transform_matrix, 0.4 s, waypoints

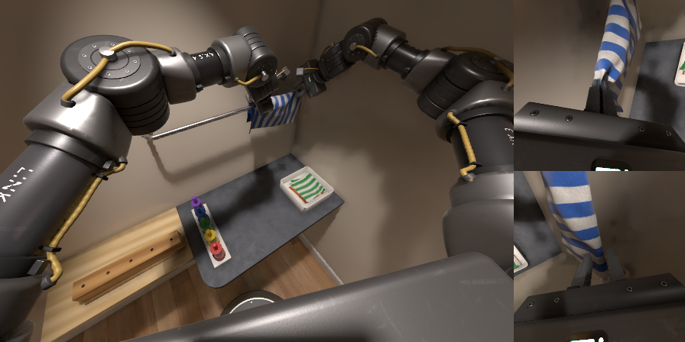R 780 -313 465, 67 25 -70, 66 26 71, 26. L 714 -150 468, 75 -19 -63, -66 -25 -71, 2. Base. Head -11 49. Camera 125 -16 773, 65 -13 -75, -20 -98 0
right matrix: -0.358 0.655 0.665 0.780 0.934 0.256 0.250 -0.313 -0.006 0.711 -0.704 0.465; gripper: 0.026
left matrix: 0.024 -0.660 0.751 0.714 -0.951 -0.248 -0.187 -0.150 0.310 -0.709 -0.634 0.468; gripper: 0.002
base: 0.000 0.000 0.000
head: -0.199 0.851

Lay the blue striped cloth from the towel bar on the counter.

right matrix: -0.358 0.656 0.665 0.791 0.934 0.256 0.251 -0.310 -0.006 0.711 -0.704 0.453; gripper: 0.031
left matrix: 0.029 -0.664 0.747 0.717 -0.951 -0.248 -0.183 -0.149 0.306 -0.706 -0.639 0.464; gripper: 0.000
